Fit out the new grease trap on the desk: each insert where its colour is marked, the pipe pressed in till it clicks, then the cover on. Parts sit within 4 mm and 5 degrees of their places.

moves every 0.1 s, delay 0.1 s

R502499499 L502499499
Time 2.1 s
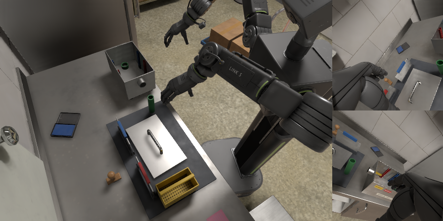C555 R515661461500600500401500485081t513490603i518589604m503590605r489590602l476588586e595601512 L512644367500600500599500514081t513510603i518411604m503410605r489410602l476412586e575588306

B500498501
B501493503
B503485507
R500500502 L500500502 B504477510
B505470513
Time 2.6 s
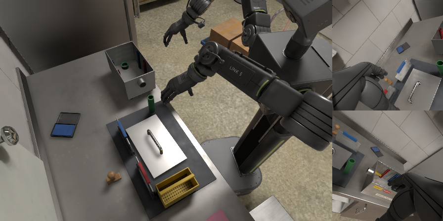C555 R512660464500600500401500483081t513490603i518589604m503590605r489590602l476588586e592601517 L511644370500600500599500517081t513510603i518411604m503410605r489410602l476412586e575588311

B506463516
B508457519
B509451522
B510446524
B511442526
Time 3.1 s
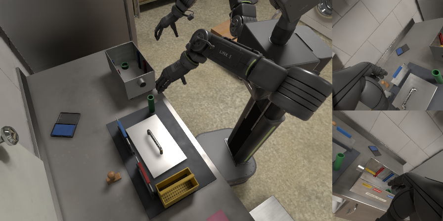C555 R501661478500600500403500477081t513490603i518589604m503590605r489590602l476588586e575601536 L506644384500600500597500523081t513510603i518411604m503410605r489410602l476412586e574588329

B512439527
B512437528
B512435529
B512434529
B512435529
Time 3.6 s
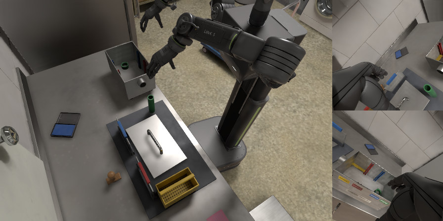C555 R481661496500600500406500467081t513490603i518589604m503590605r489590602l476588586e550601561 L496644404500600500594500533081t513510603i518411604m503410605r489410602l476412586e569588356

B512436529
B512438528
B511441526
B510445524
B509449523
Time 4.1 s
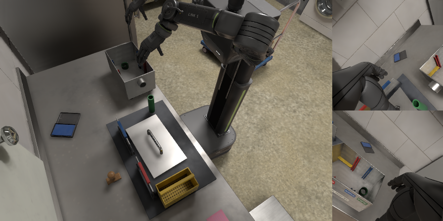C555 R459661513500600500410500457081t513490603i518589604m503590605r489590602l476588586e523601583 L483644423501600500590500543081t513510603i518411604m503410605r489410602l476412586e563588380

B509454521
B507461518
B506468514
B504474511
B503481508
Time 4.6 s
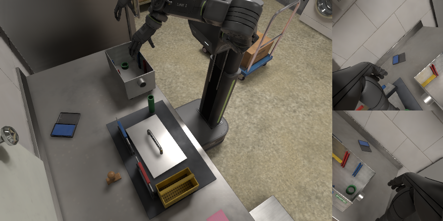C555 R447661521500600500412500452081t513490603i518589604m503590605r489590602l476588586e506600595 L476644431501600500588500548081t513510603i518411604m503410605r489410602l476412586e557588395

B502489505
L503499499
hold
hold
hold
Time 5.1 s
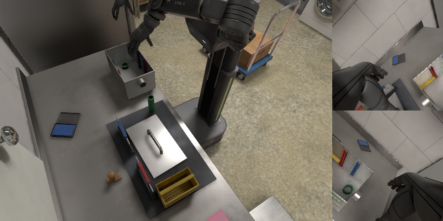C555 R446661521500600500412500452081t513490603i518589604m503590605r489590602l476588586e503600597 L476644432500600500588500548081t513510603i518411604m503410605r489410602l476412586e557588397

hold
hold
hold
hold
hold
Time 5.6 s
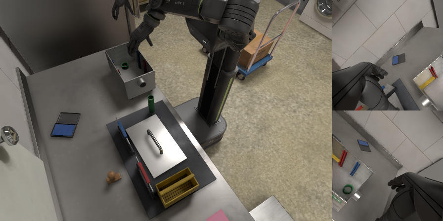C555 R446661521500600500412500452081t513490603i518589604m503590605r489590602l476588586e503601597 L476644432500600500588500548081t513510603i518411604m503410605r489410602l476412586e556588397

L501499499
L496497497501502501500
L486492492503504502500e494512491
L472487480505508503500e491523482
L459483463507510505500e487535475
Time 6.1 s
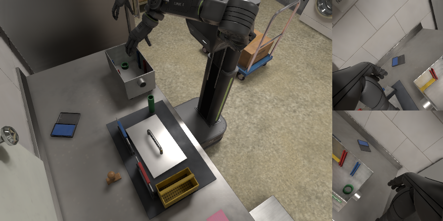C555 R446661521500600500412500452081t513490603i518589604m503590605r489590602l476588586e503601597 L470641429499600504590500543081t513510603i518411604m503410605r489410602l476412586e555591395

L451485439507511506500e487547469
L451492410507509508500e490557465
L458507379505505508500e496566464
L475527352502501507500e501570466
L498550334498496505500e509570470
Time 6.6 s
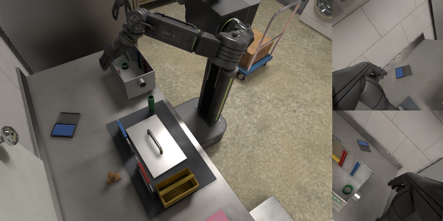C555 R446661521500600500412500452081t513490603i518589604m503590605r489590602l476588586e503601597 L452640393491599512594504534081t513510603i518411604m503410605r489410602l476412586e551614381

L525571329495493501500e513569474
L550584338492491496500e518562480
L567586359491490493500e519553484
L572577389492491491500e520540490
L562559422494493492500e515528493
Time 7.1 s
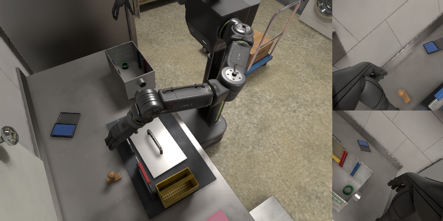C555 R446661520500600500412500452081t513490603i518589604m503590605r489590602l476588586e503600597 L469672330495600504590503543081t513510603i518411604m503410605r489410602l476412586e558638373

L542536455495496494500e508516497
L521517480497498497500e504509500
hold
hold
hold
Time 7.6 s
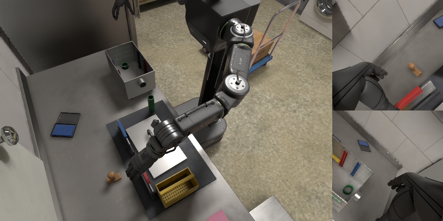C555 R446661521500600500412500452081t513490603i518589604m503590605r489590602l476588586e503601597 L480681318500600500589500547081t513510603i518411604m503410605r489410602l476412586e561642372

hold
hold
hold
L502498502
hold
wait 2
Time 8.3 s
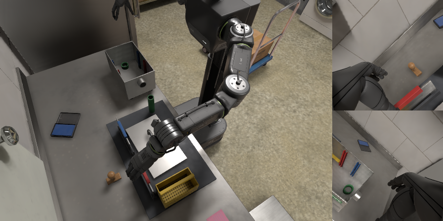C555 R446661521500600500412500452081t513490603i518589604m503590605r489590602l476588586e503601597 L480681318500600500588500547081t513510603i518411604m503410605r489410602l476412586e561642372

L501501501t500499500i500501500m500502500r500502500l500501501
L500504501t500493501i500507501m500507500r500507500l500505503
L500508501t500488501i500512501m500512500r500512500l500509504
L500510501t500485501i500514501m500512500r500512500l501509504
L501511501t500494500i500504500m500503500r500506500l500505502
L501510502t500489500i500505500m500502500r500506500l500505502
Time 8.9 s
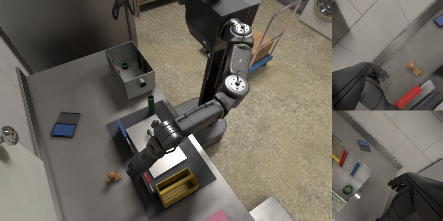C555 R446661521500600500412500452081t513490603i518589604m503590605r489590602l476588586e503601597 L480684318500600500588500547059t513496605i518425606m503423605r490424602l477422590e561644372

L501508502t500498500i500501500m500502500r500502500l500504501
L500506501t500498500i500503500m500505500r500503500
Lt500500499i500499500m500502500r500502500
Lt500485499i500507500m500503500
L501500501t500501500i500501500
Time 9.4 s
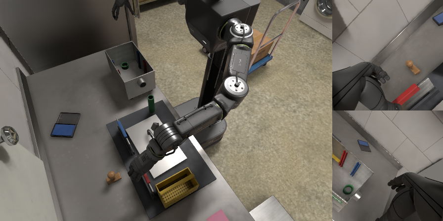C555 R446661521500600500412500452081t513490603i518589604m503590605r489590602l476588586e503601597 L480687318500600500589500547049t513489604i518428606m503426605r490428602l477426591e561645372

hold
hold
hold
L501509501t500497500i500502500m500503500r500503500l500504500
L501520501t500495500i500504500m500505500r500505500l500506500
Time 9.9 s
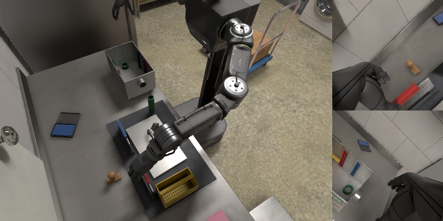C555 R446661521500600500412500452081t513490603i518589604m503590605r489590602l476588586e503601597 L480687318500600500588500547051t513492605i518429606m503429605r490429602l477427592e561645372

L501529501m500505500r500505500l500506500
L502530501t500496500i500504500m500505500r500505500l500506500
L502528501t500496500i500505500m500505500r500505500l500506500
L502524501t500496500i500505500m500505500r500505500l500506500
L501516501t500496500i500506500m500505500r500505500l500505500
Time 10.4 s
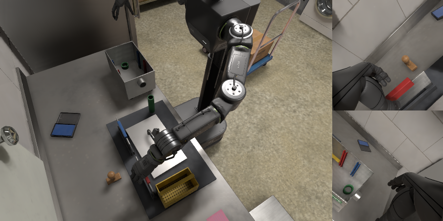C555 R446661521500600500412500452081t513490603i518589604m503590605r489590602l476588586e503601597 L480698318500600500588500547038t513486605i518435606m504436605r490436602l477437592e560651373

Lt500496500i500506500m500505500r500505500l500505500
Lt500496500i500506500m500505500r500505500l500505500
Lt500496500i500506500m500505500r500505500l500505500
Lt500495500i500506500m500505500r500505500l500505500
Lt500495500i500507500m500505500r500505500l500505500
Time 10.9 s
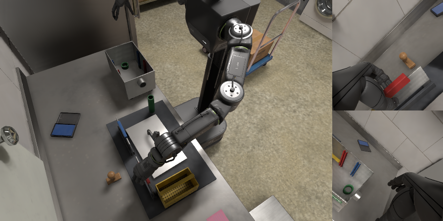C555 R446661521500600500412500452081t513490603i518589604m503590605r489590602l476588586e503601597 L480702318500600500588500547024t513480605i518444606m504444605r490444602l477445592e560652373

Lt500495500i500507500m500505500r500505500l500505500
Lt499495500i500507500m500505500r500505500l500505500
Lt499495500i500507500m500505500r500505500l500505500
Lt500495500i500506500m500505500r500505500l500505500
Lt500500499i500502499m500506500r500505500l501504500
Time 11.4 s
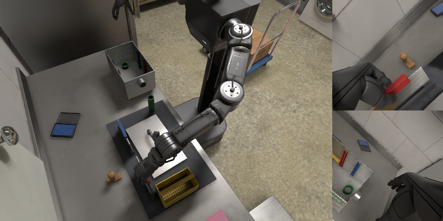C555 R446661521500600500412500452081t513490603i518589604m503590605r489590602l476588586e503601597 L480701318500600500588500547010t512474605i518453607m504452606r490452602l476453592e560652373

Li500501498m500506499r500505500
Lt501488497i500507498m500501499r500508500l501505500
Lt502480495i499509497r500506500
Lt502475492i499512496m500501498r501504498l500503500
Li499511496m500504498r501506497
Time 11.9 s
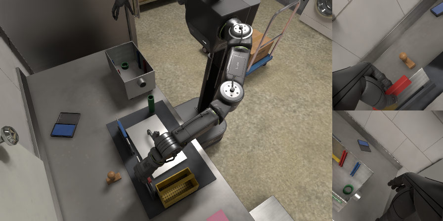C555 R446661521500600500412500452081t513490603i518589604m503590605r489590602l476588586e503601597 L480701318500600500589500546008t513476605i518456606m503455605r489457604l476458592e560652373

R499499505 L501494501500499501500t502477492m500503498l501502499
R495499512 L501483501i498510496r501505498
R490500521 L501465501m500502499l501502499
R486499530 L502445501m500501500r501505497
R485499533 L502429502e499468497
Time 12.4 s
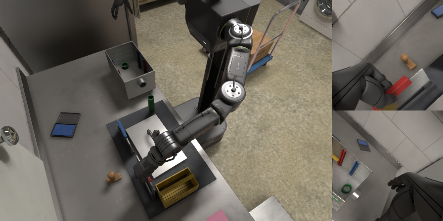C555 R444661524500600500412500452081t513490603i518589604m503590605r489590602l476588586e505603600 L480696318499600500588500547007t512476605i517457606m503456604r489457603l477458592e562648372

R487499530 L501420503
R491500521 L500418508500502500500
R495500512 L499420516500505499500
L496435533500511499500
L493458554499517499500
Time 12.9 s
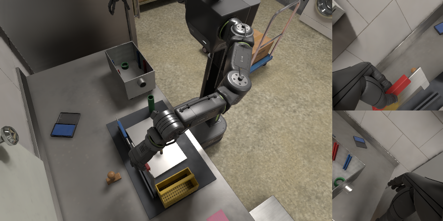C555 R439661534500600500412500452081t513490603i518589604m503590605r489590602l476588586e508606602 L480664321500600500590500544007t513476605i517457606m503456604r489458602l477460592e561634372

L490481571499523500500e517497495
L489494581499526500500e516502495
L489499584500528500500t500476492i500509497e509503497
L488500585500528500500e503504499
L488501585500528500500e497502501
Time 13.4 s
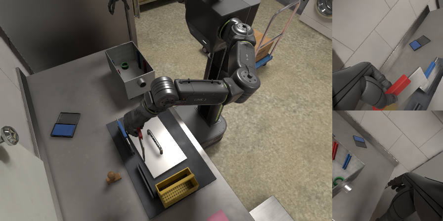C555 R439661534500600500412500452081t513490603i518589604m503590605r489590602l476588586e508605602 L475656350500600498599500513007t513475605i518456606m503456604r489458602l477460592e567634371

Re499500499 L488500585500528500500e490502502
L488500585500528499500i498511496e484502504
L488499585500528500500e479502505
L488500585500528500500e472501508
L488500585500528500500e469500510
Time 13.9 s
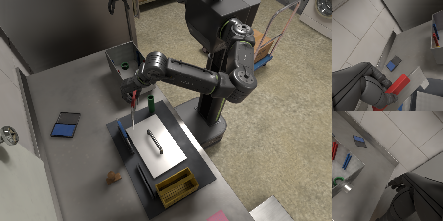C555 R439661534500600500412500452081t513490603i518589604m503590605r489590602l476588586e508605602 L469656384499600496596500473007t513475605i518455606m503455605r489458602l477460592e561635372

L488500585500528500500e464500513
L488500585500528500500e461500516
L489500585501528500500t498478492r502504498e457499520
L489500584501528500500
L489499584500528501500e455493528
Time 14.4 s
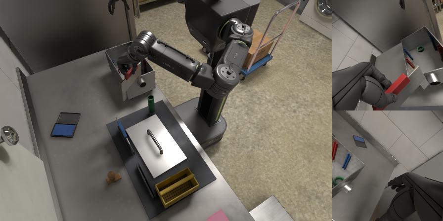C555 R439661534500600500412500452081t513490603i518589604m503590605r489590602l476588586e508605602 L463657423498600496576499435007t513475605i518455606m503455605r490458602l477460592e545634379

L489500584500528501500e454490533
L489500581500527501500e456491536
L490501576500525501500e457495539
L492504564500521501500
L495508547501515501500
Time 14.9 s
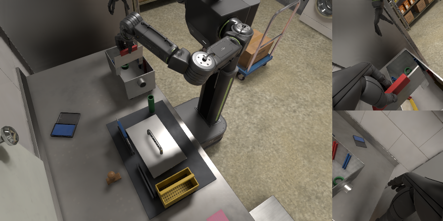C555 R439661534500600500412500452081t513490603i518589604m503590605r489590602l476588586e508605602 L457657455496600496547498412007t513475605i518455606m503455605r490458602l477460592e527631393

L498508528501509500500
L500505513
hold
L502500501500501501500
L502499500
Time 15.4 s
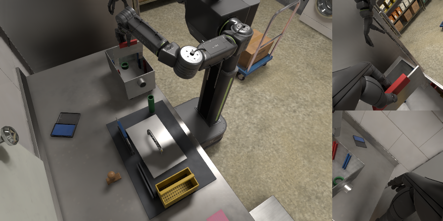C555 R439661534500600500412500452081t513490603i518589604m503590605r489590602l476588586e508605602 L456660462496600497540499408007t513475605i518455606m503455605r490458602l477460592e523633398

hold
hold
hold
R503498499 L502499498
L503499497
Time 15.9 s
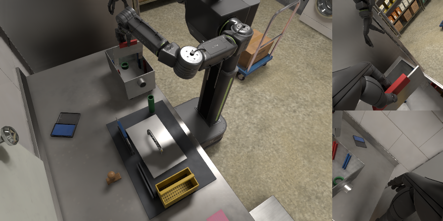C555 R439661534500600500412500452081t513490603i518589604m503590605r489590602l476588586e508605602 L456660463495600497539499408007t513475605i518455606m503455605r490458602l477460592e523633398

hold
Lt497478492r500503498
hold
hold
hold
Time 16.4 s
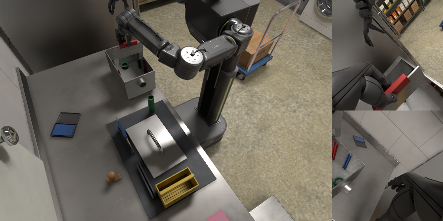C555 R439661534500600500412500452081t513490603i518589604m503590605r489590602l476588586e509605602 L457660462495600497539499408007t512475605i518455606m503455605r489457602l477459592e523633397

L502499501500500499500
L502500501499500498500
L502501502
L502501502499501498500
hold
L502501502499501498500
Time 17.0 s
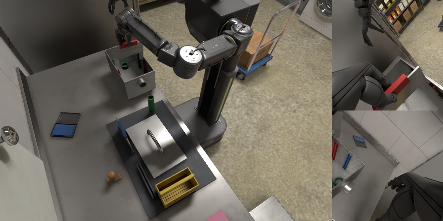C555 R439661534500600500412500452081t513490603i518589604m503590605r489590602l476588586e509605602 L457661463498600496538497408007t512475605i518455606m503455605r489457602l477459592e522633398

L503501502e498496503
L503503502e499494502
L503504501e501493500
L504505501e502495499
L504505500
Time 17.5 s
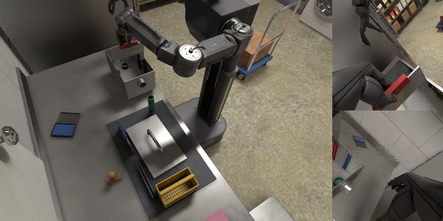C555 R439661534500600500412500452081t513490603i518589604m503590605r489590602l476588586e509605602 L457663464499600495538496408007t512475605i518455606m503455605r489457602l477459592e522631399

L504504501
L504505500
L503505500
L503505500500500499500
L502505500
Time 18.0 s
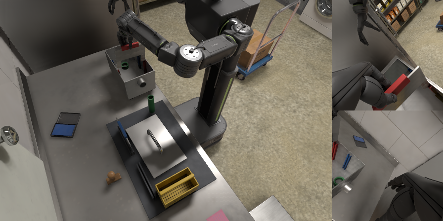C555 R439661534500600500412500452081t513490603i518589604m503590605r489590602l476588586e509605602 L458665464499600495538496408007t512475605i518455606m503455605r489457602l477459592e523632398

L501505499
L500505499501500499500
L499505498
L499505498501500499500
L499505498501500499500
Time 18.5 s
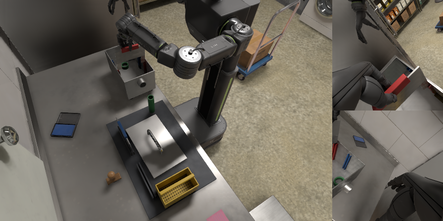C555 R439661534500600500412500452081t513490603i518589604m503590605r489590602l476588586e509605602 L457668463501600496538496408007t512475605i518455606m503455605r489457602l477459592e522634398

L500504499
L501501499500500499500
hold
hold
hold
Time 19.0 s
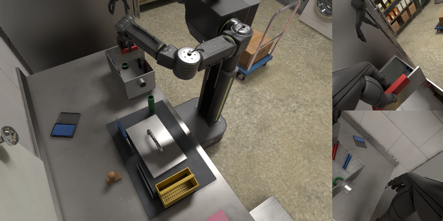C555 R439661534500600500412500452081t513490603i518589604m503590605r489590602l476588586e509605602 L457669463502600496538496407007t512475605i518455606m503455605r489457602l477459592e522635399

L500508499501500499500
L499519498502500498500
L498532498502500497500
L498539498502500497500e497521502
L499542498e497522503
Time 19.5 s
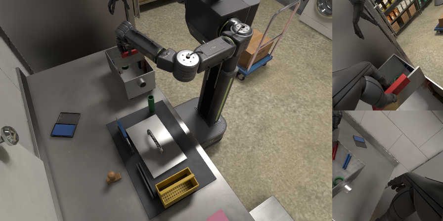C555 R439661534500600500412500452081t513490603i518589604m503590605r489590602l476588586e509605602 L456678463505600499538497407007t512475605i518455606m503455605r489457602l477459592e521640399

L501543498t497478491i499511496l500502499e498521502
L502540499
L503536500
L502528500
L502520500
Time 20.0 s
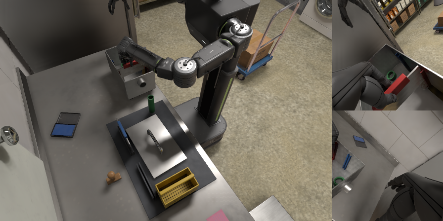C555 R439661534500600500412500452081t513490603i518589604m503590605r489590602l476588586e509605602 L456696463506600499537497407007t512474605i517454606m503455605r489457602l476460591e521649399

L502511500
hold
hold
Lt497478492l502501500
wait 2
L501500499t498489497i500506498m500501500r501502499l501501499
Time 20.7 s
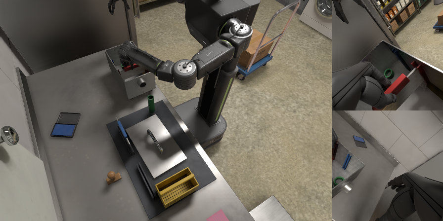C555 R439661534500600500412500452081t513490603i518589604m503590605r489590602l476588586e509605602 L456698463506600499538497407008t512475605i517454607m503455605r489457602l477460591e521650400

L501501499t500500499i500499500m500501500r500501500l499500500
Lt500501500m500499500r500499500l499499500
L502498500t500501500i500498500m500498500r500498500l500498500
L502489500t499501500i500498500m500497500r500497500l500497500
L502476499500500502500t500502500i500497500m500497500r500497500l500496500
L502459498501499503500t500506499i500489499m500491500r500488500l499488500e503480494
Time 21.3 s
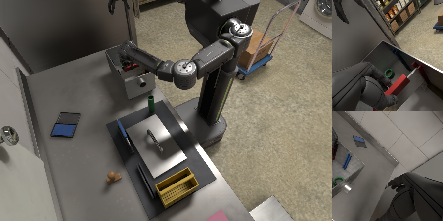C555 R439661534500600500412500452081t513490603i518589604m503590605r489590602l476588586e509605602 L456695463506600499538497407013t512478605i517451606m503452605r489454602l476456592e521649399

L502448493501497504500t500510499i500486499m500487500r500484500l500481500e506471490
L502451476501488504500t500513500i500483499m500486500r500481500l500481501e516472480
L501462456500479503500t500513500i500485499m500485500l500483501e524476473
L501477441500471502500t500507500m500488500r500489500l501490500
L501487434500468501500l501493499
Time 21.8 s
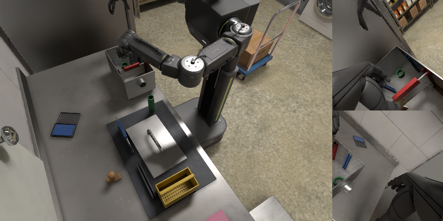C555 R439661534500600500412500452081t513490603i518589604m503590605r489590602l476588586e508605602 L455678451501600500555500417050t512493605i517430605m503431605r489432602l476430593e529639391

R502499499 L500494433500467501500l501496499
R502499500 L500498434500467500500
L500499435500467500500t501499500e530490480
L500499435500467500500e527492483
L500499434499467500500e525491486
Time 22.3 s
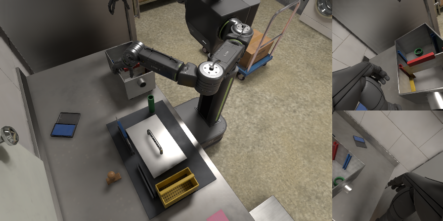C555 R439660534500600500412500452081t513490603i518589604m503590605r489590602l476588586e509605602 L455677424500600501588500452052t513493604i517428605m503428605r489428602l477427592e543635380

L500499434499466500500
L500500433499466500500
L500499434500466500500
L500500434500467500500
L500500434499467500500
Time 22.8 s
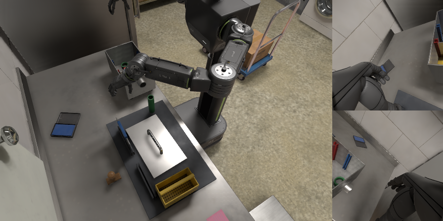C555 R439660534500600500412500452081t513490603i518589604m503590605r489590602l476588586e509605602 L454677393500600501600500504052t513493604i517428605m503428605r489428602l477427592e551634376

L500500434499467500500e503495499
L500501436499467500500
L500511443499471500500
L500521453499476500500
L501528469499484500500
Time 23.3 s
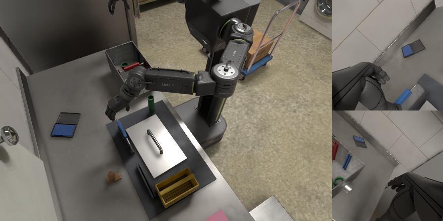C555 R439660534500600500412500452081t513490603i518589604m503590605r489590602l476588586e509605602 L454680370500600501591499542052t513493604i517428605m503428605r489428602l477427592e551634376

L501527484
L501519495
hold
hold
hold
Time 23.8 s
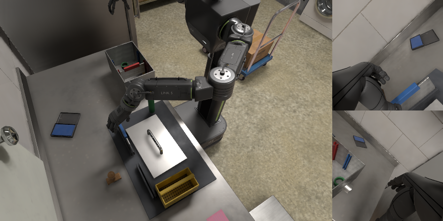C555 R439660534500600500412500452081t513490603i518589604m503590605r489590602l476588586e509605602 L454687366500600500588500548052t513493604i517428605m503428605r489428602l477427592e550637376

hold
hold
hold
L501500501
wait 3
L501509500t500497500i501504500m500503500r500503500l500502500
L500519500t500495500i501506500m500505500r500505500l500505500
L500528500t500495500i500506500r500505500
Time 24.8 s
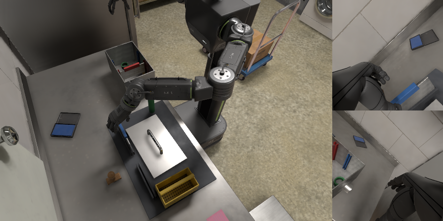C555 R439660534500600500412500452081t513490603i518589604m503590605r489590602l476588586e509605602 L454690366500600500588500548047t513491604i518432605m503431605r489431602l477429592e550638376

L501530500t500495500i500505500m500505500r500505500l500504500
L501528500t500496500i500504500m500505500r500505500l500504500e496509501
L502524500t500496500i500504500m500505500r500506500l500504500
L501516500t500496500i500504500m500505500r500506500l500504500
Lt500496500i500504500m500505500r500506500l500504500
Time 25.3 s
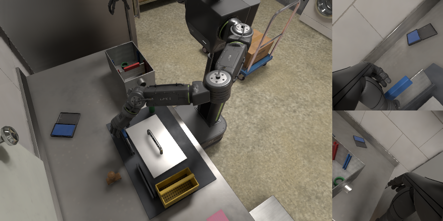C555 R439661534500600500412500452081t513490603i518589604m503590605r489590602l476588586e509605602 L453700366500600500588500548034t513485604i518438605m503438605r489438602l477435592e549642377

Lt499496500i500504500m500505500r500506500l500505500
Lt499496500i500503500m500505500r500506500l500505500
Lt500496500i500503500m500505500r500506500l500505500
Lt500496500i500503500m500505500r500506500l500505500
Lt500495500i500503500m500505500r500506500l500505500
